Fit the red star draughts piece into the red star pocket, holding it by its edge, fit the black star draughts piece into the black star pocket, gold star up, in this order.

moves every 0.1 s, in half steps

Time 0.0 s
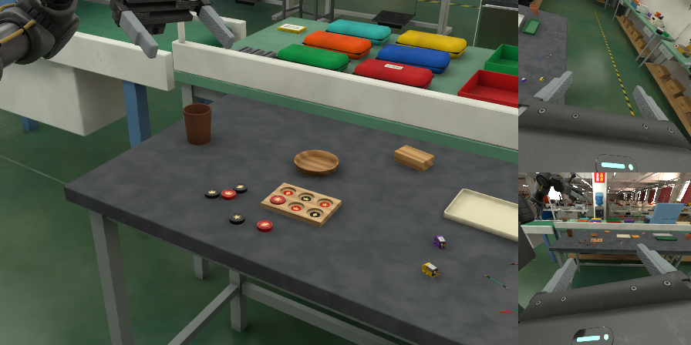C529 R431580314553507585583476450110e345608234 L479563441555539426423489437110e402577521

L500500500500500500495
L504510508502494501500
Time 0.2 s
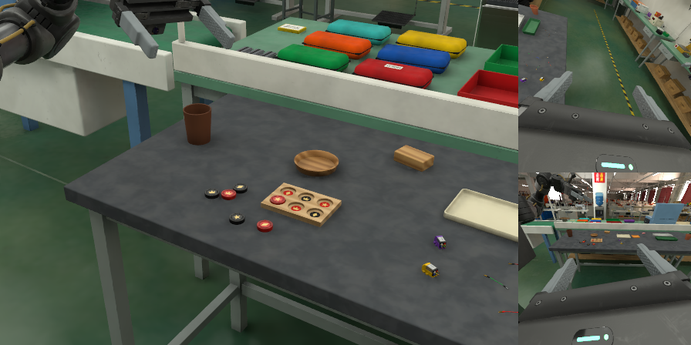C529 R431580314553507585583476450110e345608234 L479563441556539427424489436108e402577521

L511528520502488504488
L516548533503480507500
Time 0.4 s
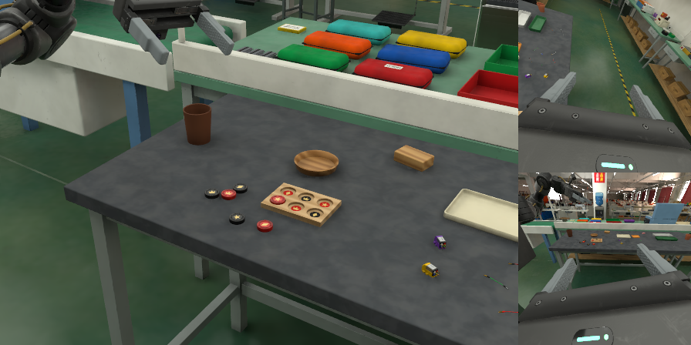C529 R431580314553507585583476450110e345608234 L480565443558540429426489433098e400577522

L521566546504472508491
L525576556503466509500
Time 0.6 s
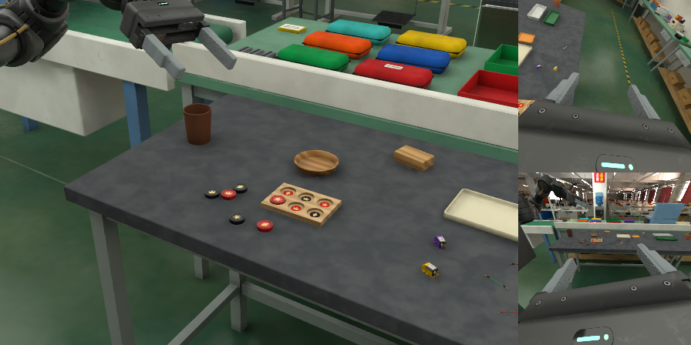C529 R431580314553507585583476450110e345608234 L482573448564543436434487426089e396578522

L527580560505464511492e468516500
L529584564505464511500e477518499
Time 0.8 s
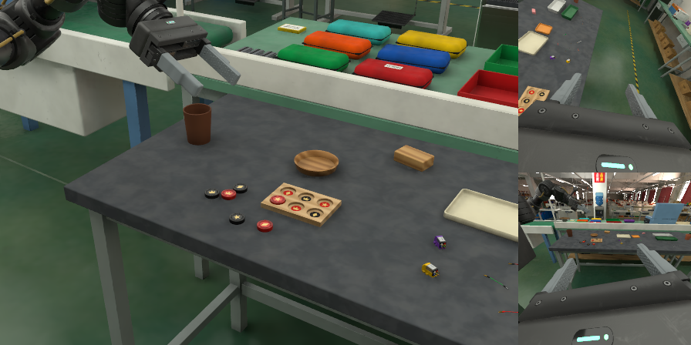C529 R431580314553507585583476450110e345609234 L486584456571547448448486416081e392580522

L531586565505464511491e480516498
L530586566506462509500e488514496
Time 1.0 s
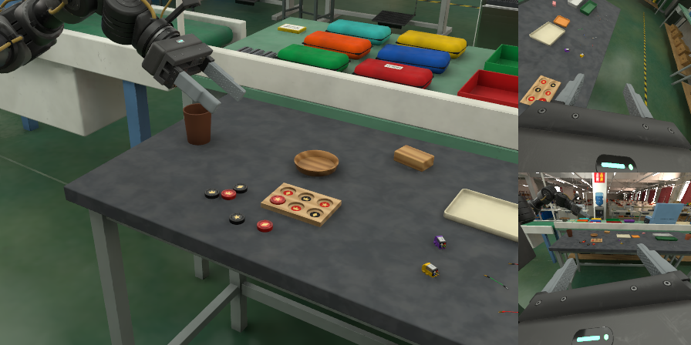C529 R431580314553507585583476450110e345608234 L490593463576551459460486409072e390582522

L528586565506462509492e495514497
L528586565505462511500e501512498
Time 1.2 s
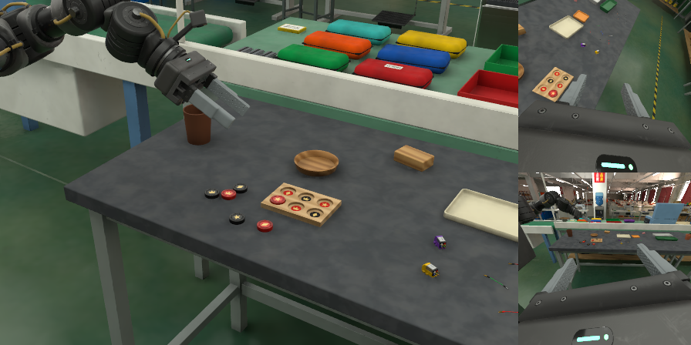C529 R431580314553507585583476450110e345608234 L492600468578554468471486405064e389584521

L529584564505464511492e508510498
L530582562506464512500e520508499
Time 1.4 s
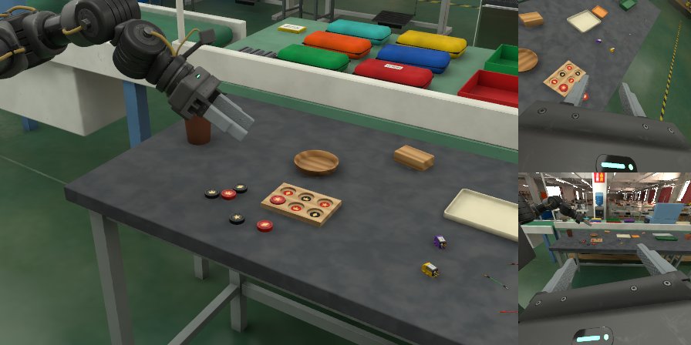C529 R431580314553507585583476450110e345609234 L496612477579558482488487402056e390586521

L528582561506464512491
L526580557505464511500
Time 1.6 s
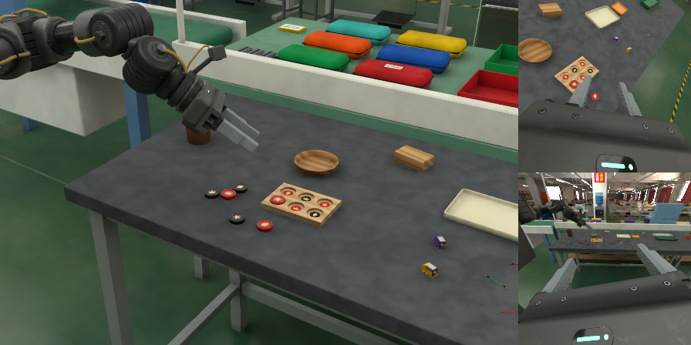C529 R431580314553507585583476450110e345608234 L499621483578562494501489401047e392586521

L526578554506462509495
L528574548506462509500e550502498
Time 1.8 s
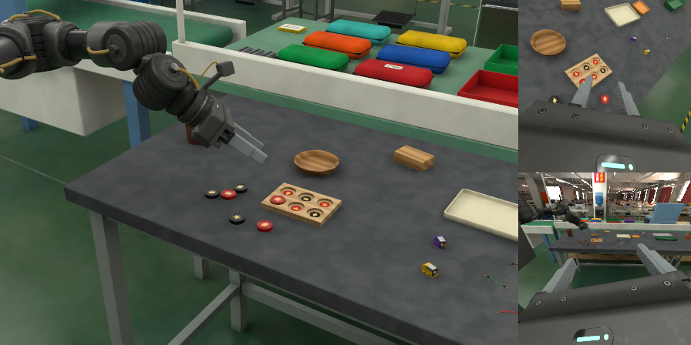C529 R431580314553507585583476450110e345608234 L502630489576565506516491402042e396586521

L527572543505464511500e562496494
L524566536505464511500e571490493
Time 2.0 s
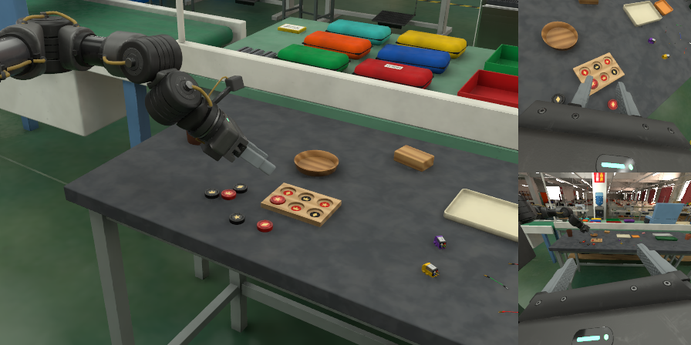C529 R431580314553507585583476450110e345608234 L504636493573567515526493404042e402586520

L520562531505464511500
L519550522504470508500
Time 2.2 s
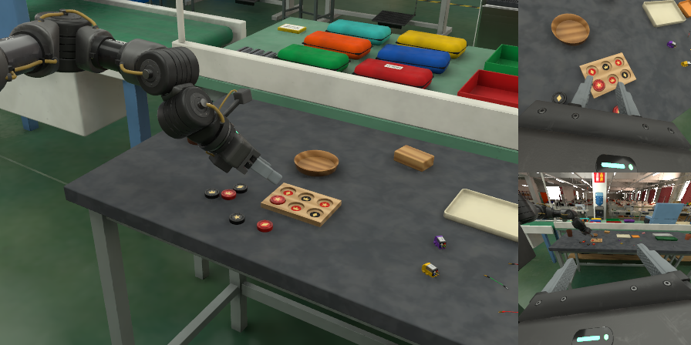C529 R431580314553507585583476450110e345608234 L507644497566570528541497409042e410585519

L514540515505476506500
L508526510504482505500
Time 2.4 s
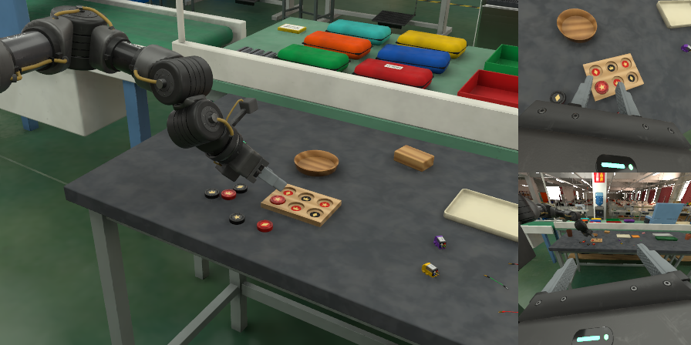C529 R431580314553507585583476450110e345608234 L508647498563570533547499412042e418582518

L505516503501488503500
L502508501
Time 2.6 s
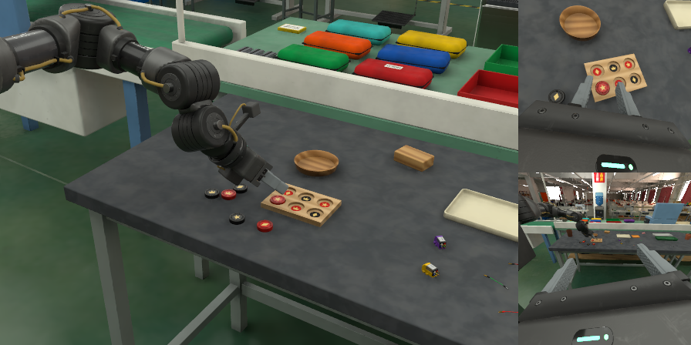C529 R431580314553507585583476450110e345608234 L508649499561571536551500414042e422581516

hold
hold
hold
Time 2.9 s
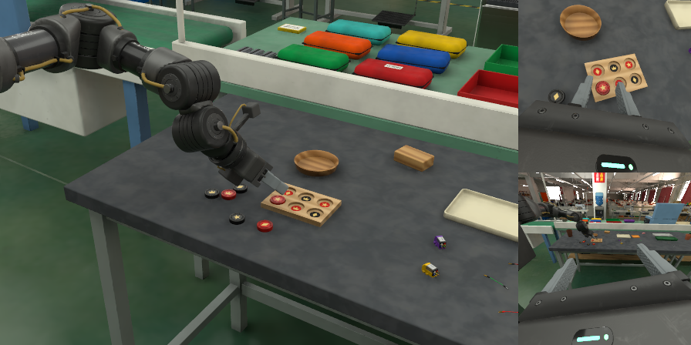C529 R431580314553507585583476450110e345608234 L508649499561571536552500414042e422581516

hold
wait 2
L506508502502500501496
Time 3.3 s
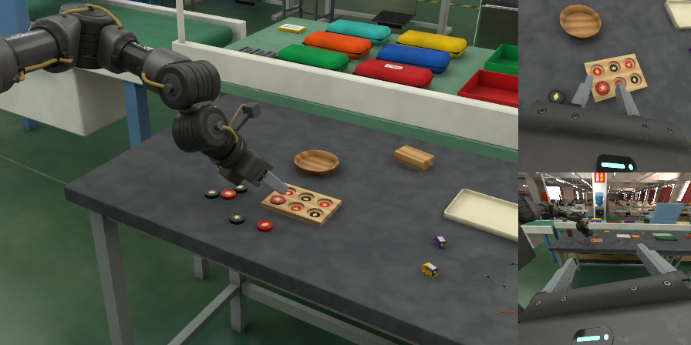C529 R431580314553507585583476450110e345608234 L508649499561571536552500414042e422581516

L512518504
L511522502
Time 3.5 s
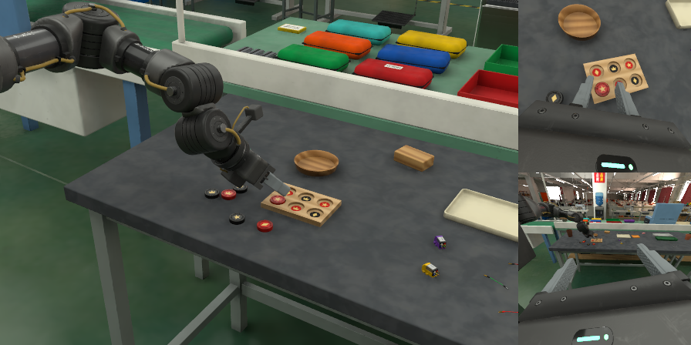C529 R431580314553507585583476450110e345608234 L510651499560571537552501414038e424581516

L503520502
L499518502
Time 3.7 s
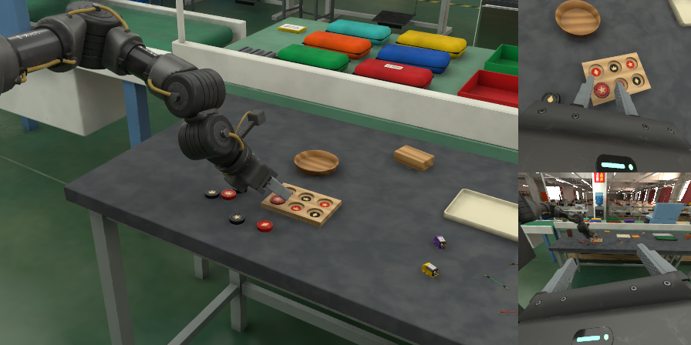C529 R431580314553507585583476450110e345608234 L510654499560571537552501414038e424581515

L500514500e500506500
L501510498
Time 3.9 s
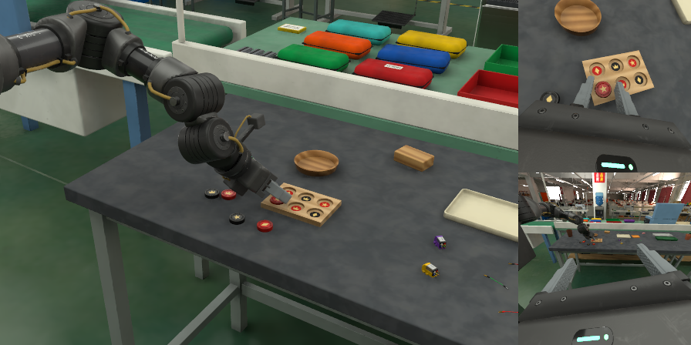C529 R431580314553507585583476450110e345608234 L510655500560571537552501414038e425581515

L501508498
hold
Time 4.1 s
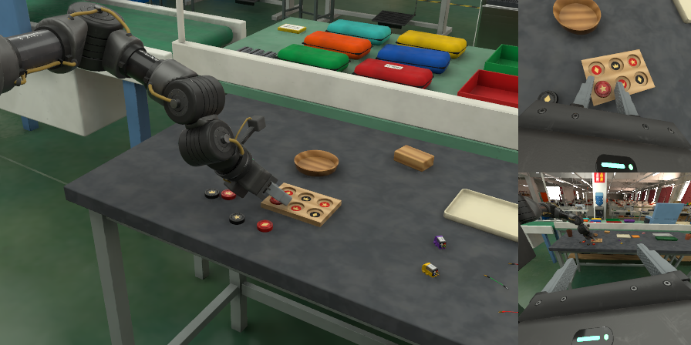C529 R431580314553507585583476450110e345608234 L510656499560571537552501414038e425581515

hold
L497500501498500499496
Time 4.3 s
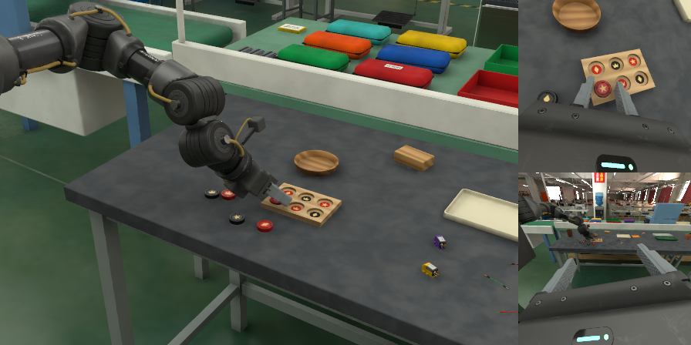C529 R431580314553507585583476450110e345608234 L511656499560571537552501414038e425581515

hold
L500500500
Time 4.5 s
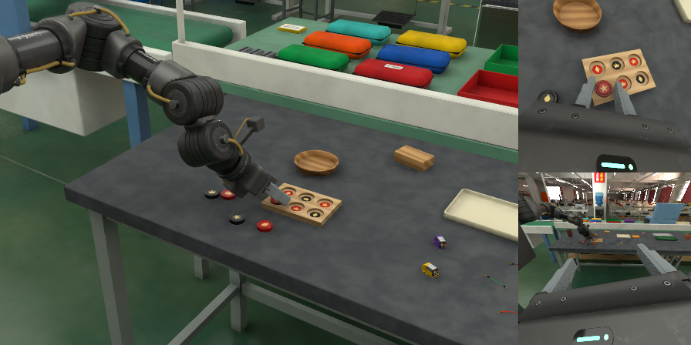C529 R431580314553507585583476450110e345608234 L510657499561571536552500414034e424581515

hold
hold
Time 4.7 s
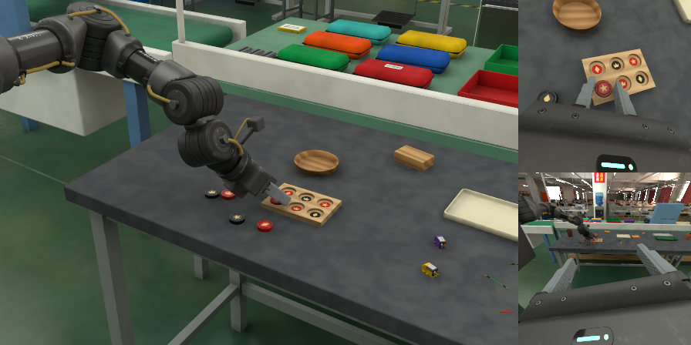C529 R431580314553507585583476450110e345608234 L510657499561571536552500414034e424581515

L500500500500500500491
hold
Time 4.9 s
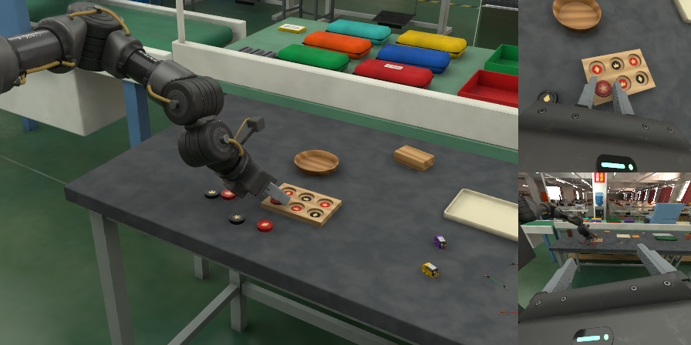C529 R431580314553507585583476450110e345608234 L510657499561571536552500414029e424581515

L500500500500500500493
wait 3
L500492500
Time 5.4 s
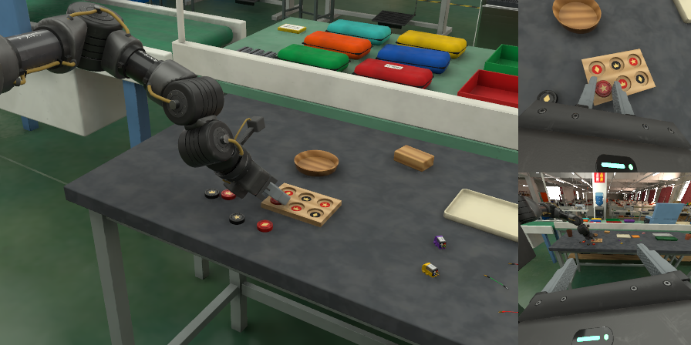C529 R431580314553507585583476450110e345608234 L510657499561571536552500414029e424581515

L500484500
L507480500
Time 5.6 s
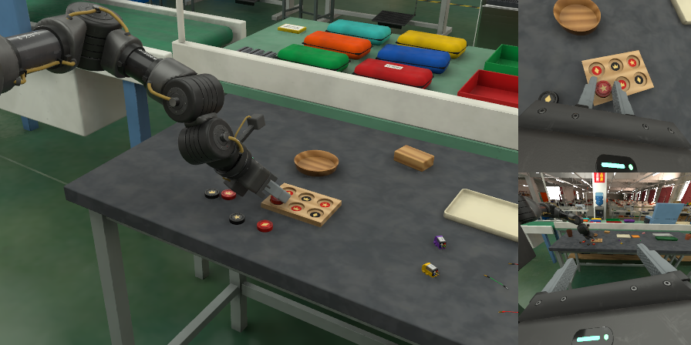C529 R431580314553507585583476450110e345608234 L510655499561571536552500414029e424581516

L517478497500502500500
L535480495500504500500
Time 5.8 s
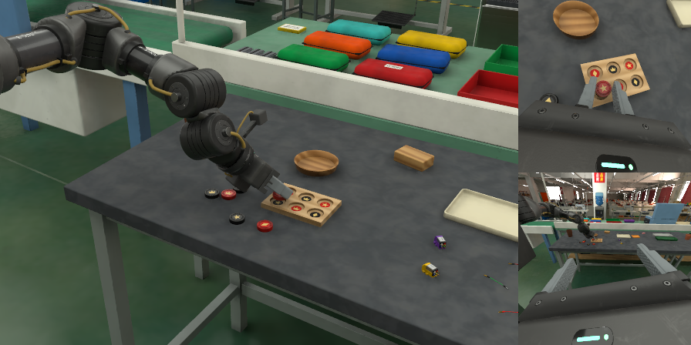C529 R431580314553507585583476450110e345608234 L511653499561571536552500414029e425581515

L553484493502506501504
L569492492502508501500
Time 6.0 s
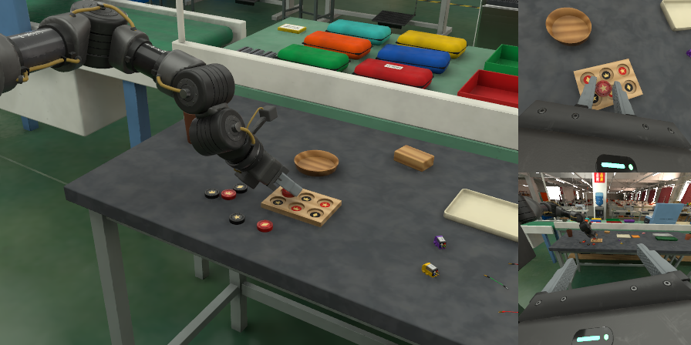C529 R431580314553507585583476450110e345608234 L518651498561571535549500413030e429579514

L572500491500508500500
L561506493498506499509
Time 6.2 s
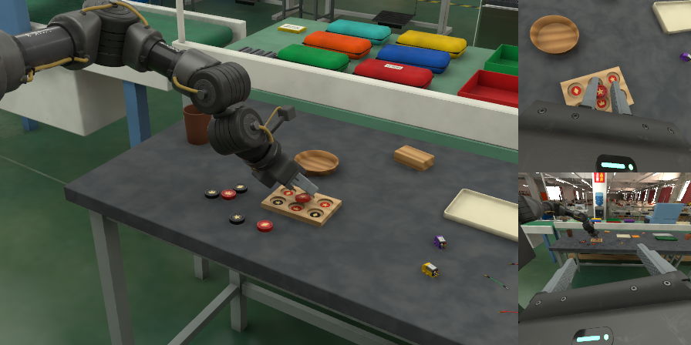C529 R431580314553507585583476450110e345608234 L524651498562571534547500412023e435578511

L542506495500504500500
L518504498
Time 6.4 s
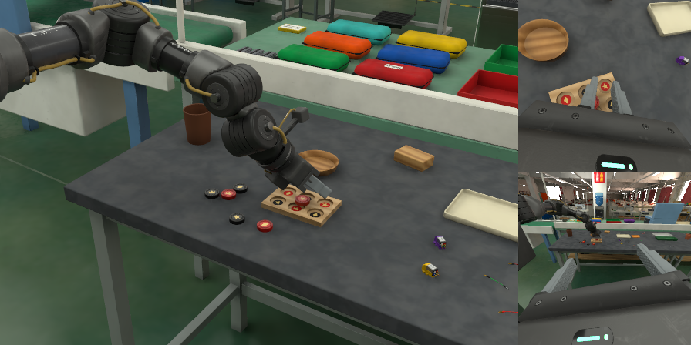C529 R431580314553507585583476450110e345608234 L531652497562571532545500411025e439576509

hold
hold
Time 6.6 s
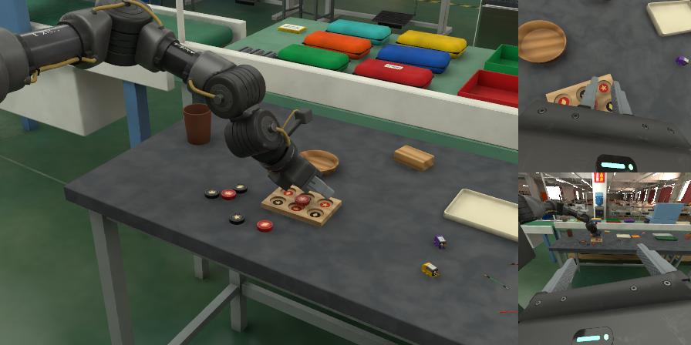C529 R431580314553507585583476450110e345608234 L531652497562571532545501411025e440576508

L486492500500500500509
L471486500500500500517
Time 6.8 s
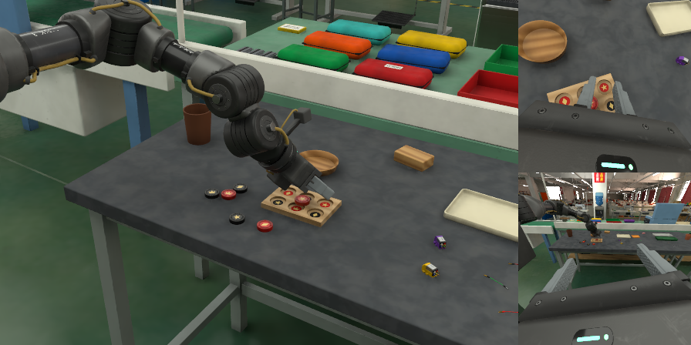C529 R431580314553507585583476450110e345608234 L530651497562571532545501411034e439576509

L460486502
L458490500
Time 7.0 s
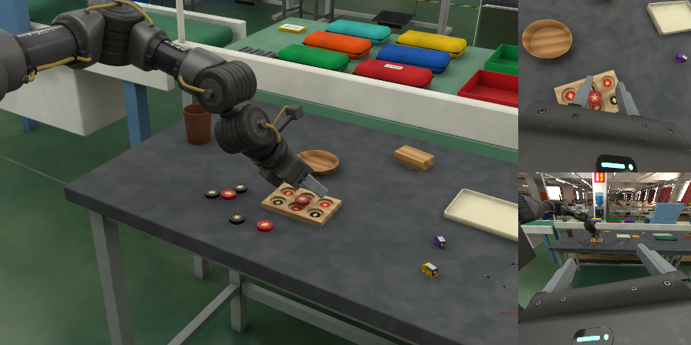C529 R431580314553507585583476450110e345608234 L527650497563571532545500411042e435577511

L468496500
L481502499500502500500
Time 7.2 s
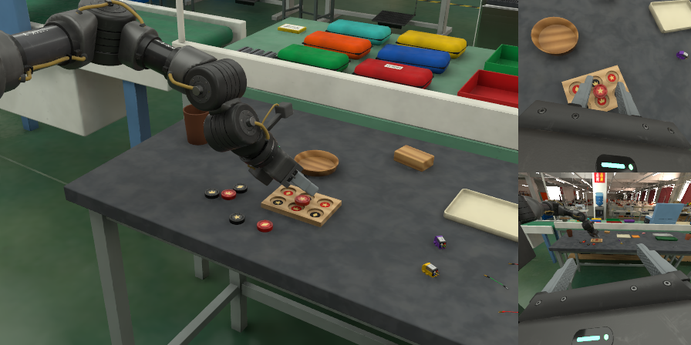C529 R431580314553507585583476450110e345608234 L522649497563571532545500411042e432578513

hold
L497502501
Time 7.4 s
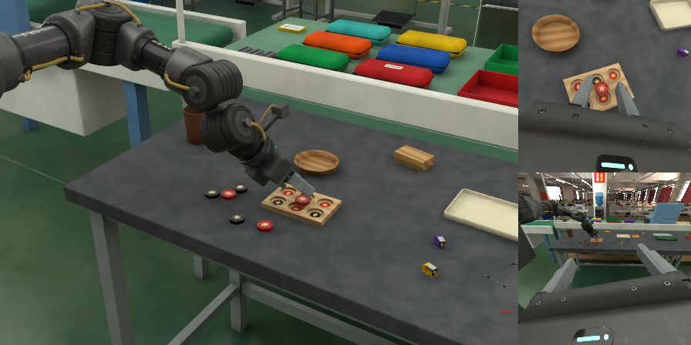C529 R431580314553507585583476450110e345608234 L521650497563571531544500410042e430578513

hold
hold
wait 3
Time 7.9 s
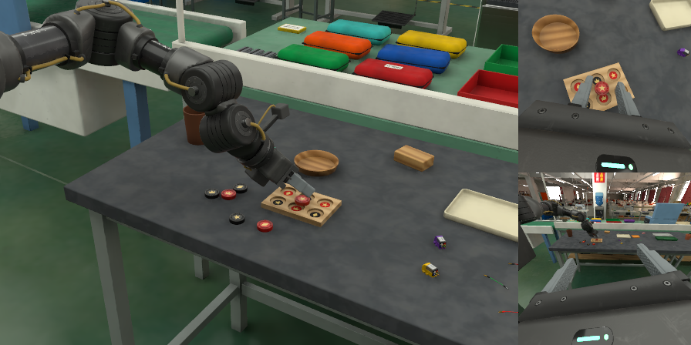C529 R431580314553507585583476450110e345608234 L521650497563571531544500410042e430578513

L503512502500500500496
L507524505
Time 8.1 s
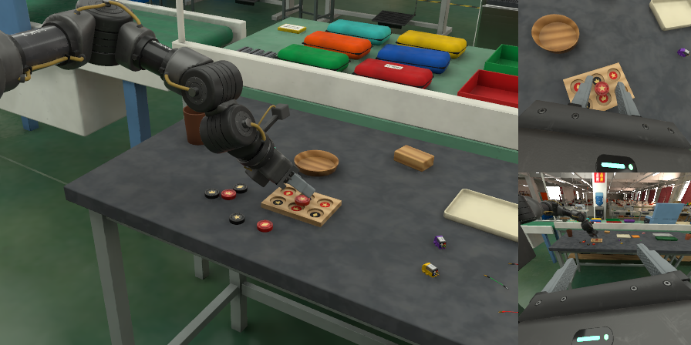C529 R431580314553507585583476450110e345608234 L521651497563571531544500410042e431578513

L507524505
L502516501
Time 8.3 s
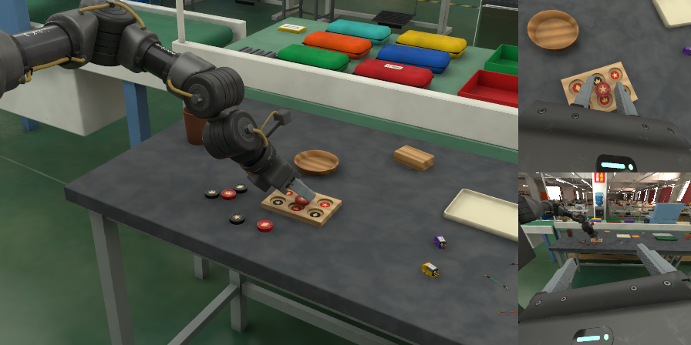C529 R431580314553507585583476450110e345608234 L522653498563571532544500410038e432578512

L500510500
L500506500
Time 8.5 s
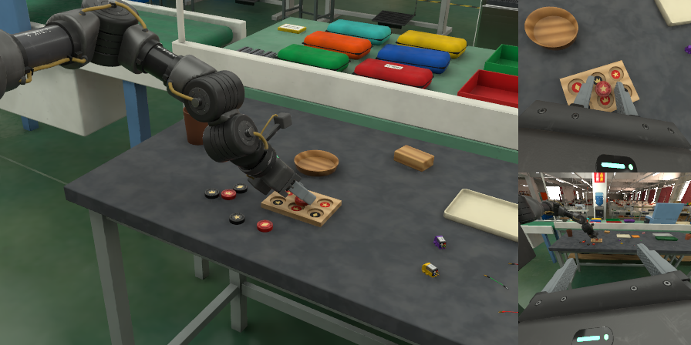C529 R431580314553507585583476450110e345608234 L522655498563571532544500410038e432578512

hold
hold
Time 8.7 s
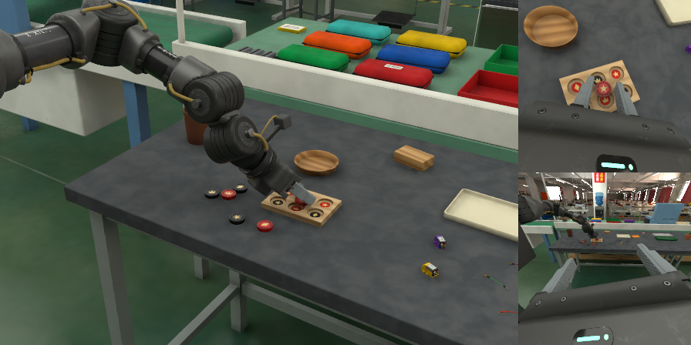C529 R431580314553507585583476450110e345608234 L522655498563571532544500410038e433578512

L498500499498500499496
hold
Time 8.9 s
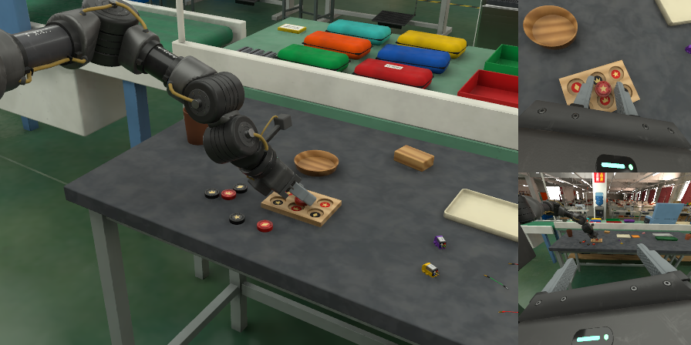C529 R431580314553507585583476450110e345608234 L522655498563571531544500410038e432578512

hold
L500500500
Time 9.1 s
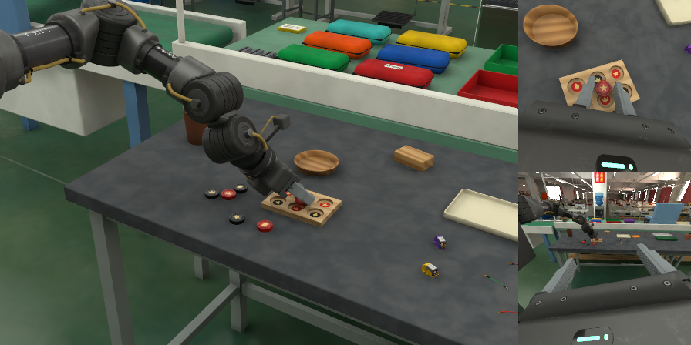C529 R431580314553507585583476450110e345608234 L522655497563571531544500410034e432578512

L500500500500500500491
hold
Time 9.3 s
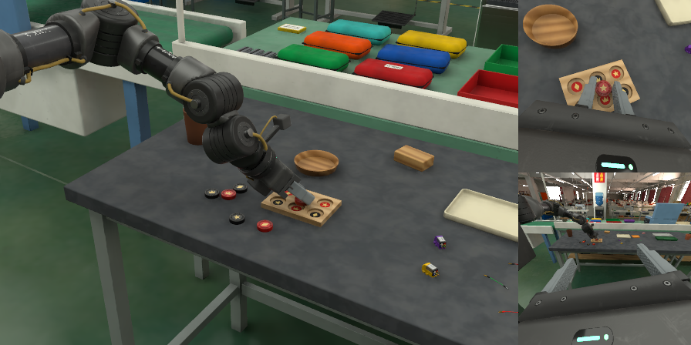C529 R431580314553507585583476450110e345608234 L522655497563571531544500410029e432578512

L500500500
hold
L500500500500500500494
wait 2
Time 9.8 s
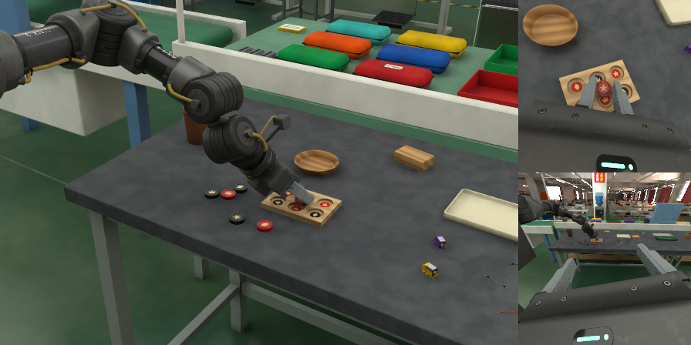C529 R431580314553507585583476450110e345608234 L522655497563571531544500410029e432578512

L500492500
L502484501
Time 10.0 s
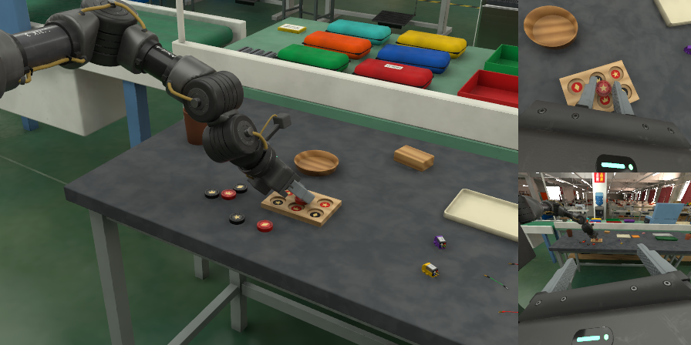C529 R431580314553507585583476450110e345608234 L522654498563571531544499410029e432578512

L513480499
L524480497
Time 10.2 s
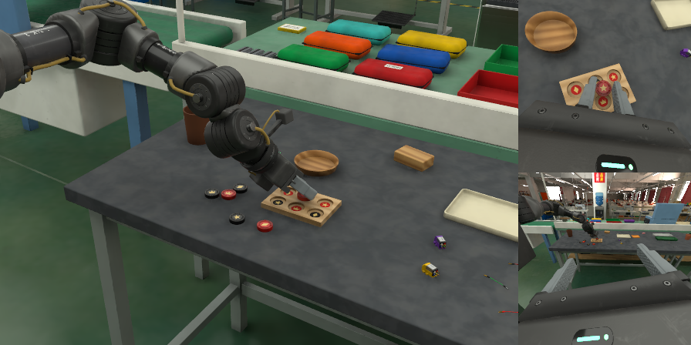C529 R431580314553507585583476450110e345608234 L524652497563571531544499410029e432578512

L539490496502500501500
L549500495
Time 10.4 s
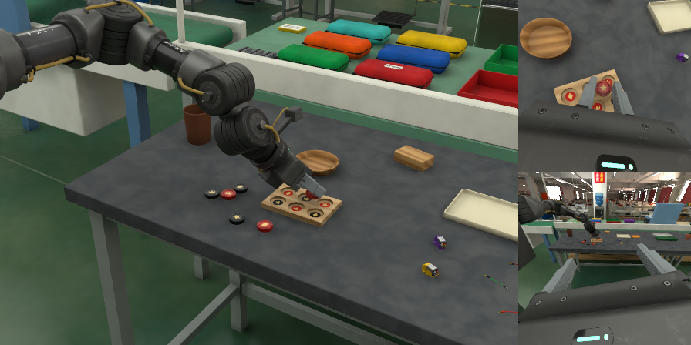C529 R431580314553507585583476450110e345608234 L529651497563571531544500410029e436577511

L537508496
L518510498
